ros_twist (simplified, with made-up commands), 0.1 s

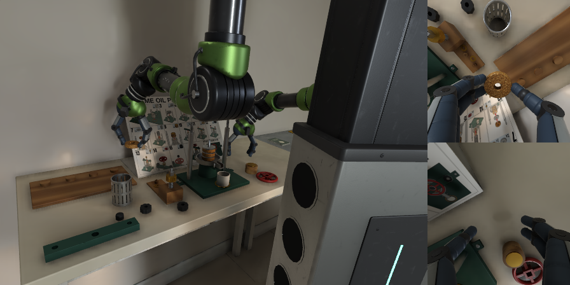R 558 8 877, 14 1 -99, 10 -100 0, 76, tips 0 -47 146, 12 46 147, -12 46 147. L 400 427 970, 0 1 -100, 23 97 1, 41, tips 0 29 145, 12 -29 146, -12 -28 146. Base. Camera -403 313 1242, 93 -18 -31, -17 -98 8

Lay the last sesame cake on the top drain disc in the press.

right_twist: {linear: {x: 0.000, y: 0.000, z: 0.000}, angular: {x: 0.00, y: 0.00, z: 0.00}}
right_gripper: {position: 0.076}
right_thumb: {thumb_x: 0.000, thumb_y: 0.000, thumb_z: 0.000}
right_index: {index_x: 0.000, index_y: 0.000, index_z: 0.000}
right_middle: {middle_x: 0.000, middle_y: 0.000, middle_z: 0.000}
left_twist: {linear: {x: 0.103, y: -0.214, z: 0.070}, angular: {x: 0.01, y: -0.01, z: -0.09}}
left_gripper: {position: 0.026}
left_thumb: {thumb_x: 0.000, thumb_y: 0.000, thumb_z: 0.000}
left_index: {index_x: 0.000, index_y: 0.000, index_z: 0.000}
left_middle: {middle_x: 0.000, middle_y: 0.000, middle_z: 0.000}
cmd_vel: {linear: {x: 0.000, y: 0.000}, angular: {z: 0.00}}
